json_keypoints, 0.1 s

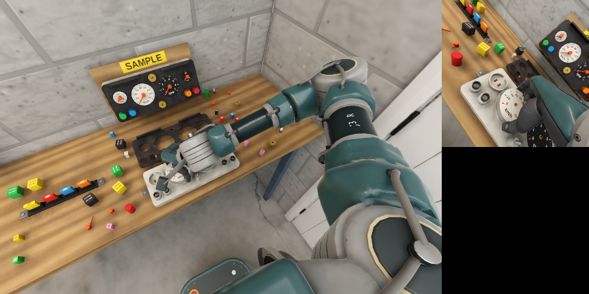R 443 -34 41, 0 0 -100, 90 43 0, 51, tips 15 2 125, 15 91 126, 6 45 62, -10 42 56, -22 42 51. Base. Camera 119 -34 598, 51 -24 -82, -43 -90 0
{"arm": {"points": [443.0, -35.0, 160.8, 410.8, -49.6, 40.8, 475.2, -19.2, 40.9], "thumb": [15.0, 2.0, 124.7], "index": [14.9, 91.5, 125.9], "middle": [6.5, 45.0, 62.4], "ring": [-10.5, 42.4, 55.9], "little": [-22.1, 42.1, 50.9]}, "base": [0.0, 0.0, 0.000]}

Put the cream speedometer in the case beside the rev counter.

{"arm": {"points": [443.1, -34.7, 161.2, 417.9, -46.0, 41.1, 468.6, -22.2, 41.3], "thumb": [15.5, 15.2, 124.9], "index": [16.2, 77.9, 125.7], "middle": [6.5, 45.1, 62.3], "ring": [-10.7, 42.6, 55.5], "little": [-21.7, 42.2, 51.0]}}
